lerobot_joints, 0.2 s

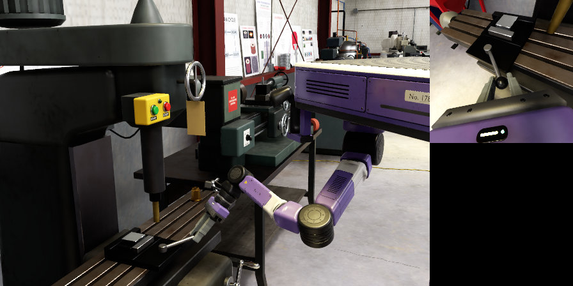R joints -126 63 87 118 153 91 -68, 463 577 50, 3 66 -75, 100 -7 -1, 32. Torso joints 377. Camera -884 973 720, 92 -33 -23, -34 -94 -3
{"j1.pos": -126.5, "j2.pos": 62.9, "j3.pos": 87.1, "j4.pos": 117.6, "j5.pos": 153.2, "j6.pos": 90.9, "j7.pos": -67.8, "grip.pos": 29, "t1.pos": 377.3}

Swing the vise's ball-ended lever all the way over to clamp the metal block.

{"j1.pos": -121.7, "j2.pos": 63.4, "j3.pos": 86.7, "j4.pos": 114.9, "j5.pos": 154.7, "j6.pos": 92.5, "j7.pos": -72.6, "grip.pos": 0, "t1.pos": 377.8}
